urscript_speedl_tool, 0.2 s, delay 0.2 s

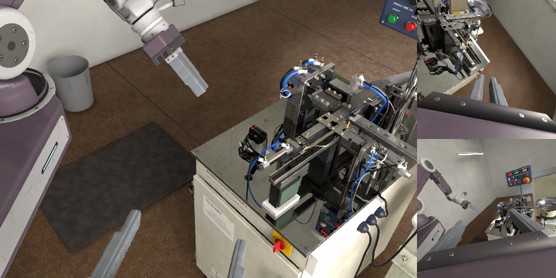R -26 398 257, 23 14 96, 96 11 -25, 110. L -18 557 746, 62 71 -34, -19 -29 -94, 15. Camera 1678, 0 69 72, 100 0 0

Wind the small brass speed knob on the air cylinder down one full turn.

speedl(in_tool([0.000, 0.000, 0.000, 0.00, 0.00, 0.00]), a=5) # right
rq_move(0) # right
speedl(in_tool([0.052, -0.020, 0.147, 0.40, -0.62, -0.24]), a=5) # left
rq_move(219) # left
